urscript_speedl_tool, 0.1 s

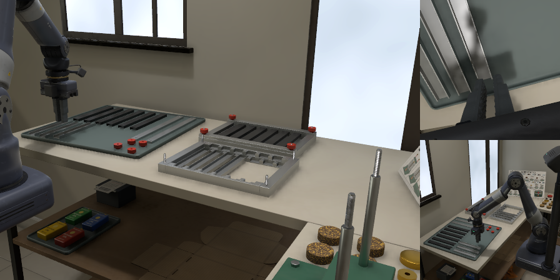R -469 372 1350, 0 100 0, 90 0 -43, 13. Base. Camera 445, 0 31 95, 100 -1 0

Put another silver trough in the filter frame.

speedl(in_tool([0.080, -0.005, 0.122, 0.00, 0.00, 0.00]), a=5)
rq_move(225)
set_base([0.000, 0.000, 0.00])
